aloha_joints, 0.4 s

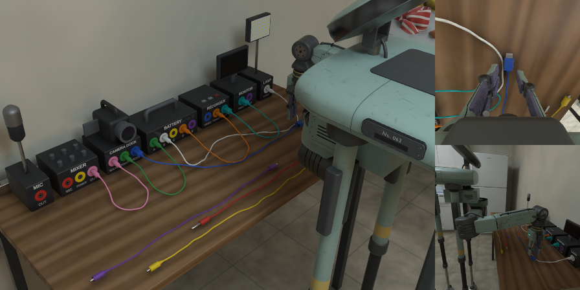R joints 99 96 -80 110 99 -97 93, 562 -314 46, 0 0 -100, -99 -16 0, 34. Torso joints 575. Base. Camera -337 893 905, 61 -57 -55, -68 -74 0
[1.722, 1.680, -1.389, 1.924, 1.736, -1.699, 1.631, 0.28, 0.575, 0.000, 0.000, 0.000]

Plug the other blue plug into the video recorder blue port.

[1.721, 1.676, -1.399, 1.917, 1.733, -1.697, 1.664, 0.29, 0.575, 0.000, 0.000, 0.000]
